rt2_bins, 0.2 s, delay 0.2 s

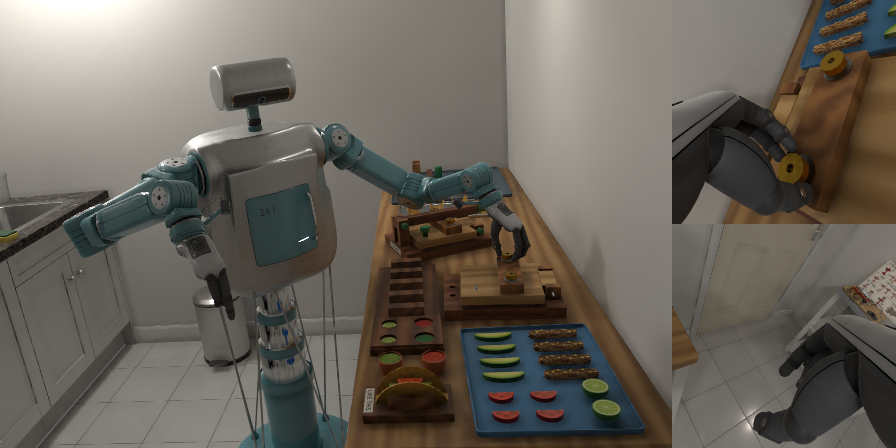R 563 -375 276, 3 16 -99, 97 -25 -1, 29, tips 15 17 124, 15 77 125, 6 43 74. L 523 445 107, -1 0 -100, -99 -11 1, 34, tips 16 -22 125, 24 -71 125, 6 -71 125. Base. Camera 1511 -749 734, -79 53 -31, 58 81 -11

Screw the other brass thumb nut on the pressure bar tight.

0 128 128 128 128 128 128 180 128 128 128 128 128 128 128 128 128 127 129 128 127 127 219 164 128 128 128 128 128 128 128 128 128 128 128 128
